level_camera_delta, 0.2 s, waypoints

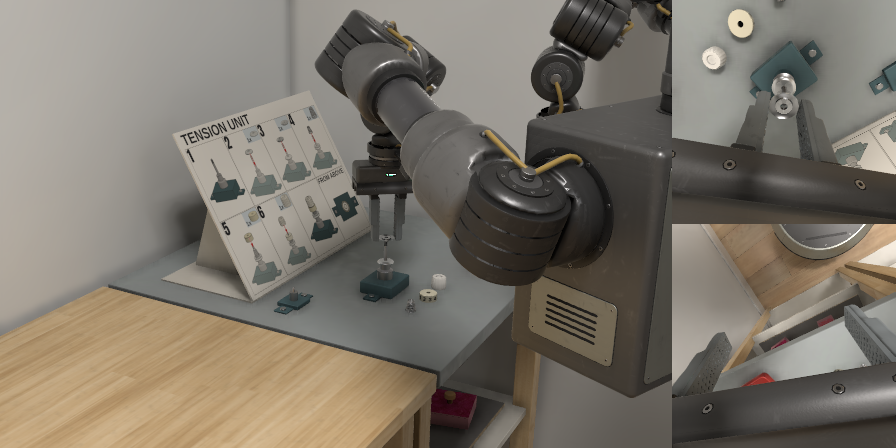R 345 446 1336, 14 99 -2, -73 9 -67, 110. L 87 534 1488, 0 100 0, -99 0 -15, 27. Camera 637, 0 33 94, 100 -1 0

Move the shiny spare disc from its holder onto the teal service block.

R500500500 L500503500500500500497
